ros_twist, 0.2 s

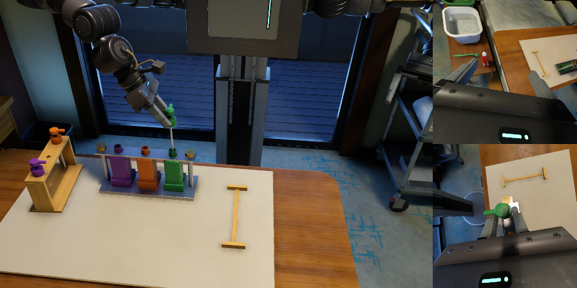R 480 -169 261, -5 55 -84, 100 9 0, 31. L 479 429 347, 69 -34 -64, -42 -91 3, 110. Base. Camera 1289 56 820, -79 -9 -61, -12 99 1

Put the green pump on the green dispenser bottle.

right_twist: {linear: {x: 0.000, y: -0.001, z: -0.144}, angular: {x: -0.05, y: 0.00, z: 0.00}}
right_gripper: {position: 0.021}
left_twist: {linear: {x: 0.000, y: 0.000, z: 0.000}, angular: {x: 0.00, y: 0.00, z: 0.00}}
left_gripper: {position: 0.110}
cmd_vel: {linear: {x: 0.000, y: 0.000}, angular: {z: 0.00}}
